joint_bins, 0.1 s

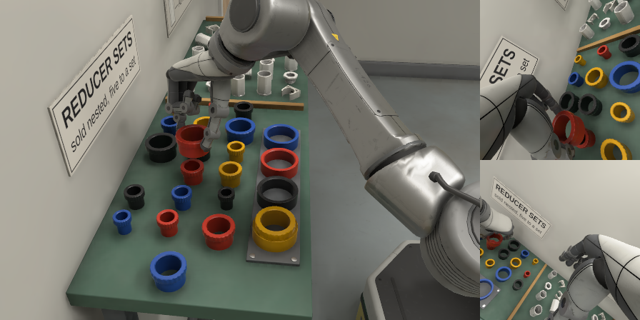R joints 106 51 -60 100 -99 97 -109, 557 -45 314, 0 0 -100, 100 0 0, 104, tips 9 -10 133, 25 112 135, 7 113 135, -11 113 131. L joints 55 43 -37 108 50 -81 8, 717 170 87, 20 20 -96, -71 71 0, 33, tips 13 -14 134, 16 -80 135, 7 -47 71, -11 -44 63. Torso joints 652. Camera 631 741 469, 2 -79 -61, -100 -2 0

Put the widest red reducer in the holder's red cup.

128 128 128 128 128 128 128 255 128 128 128 128 128 128 128 128 128 128 128 128 122 131 129 145 126 122 137 44 128 128 128 128 128 128 128 127 127 128 127 126 128
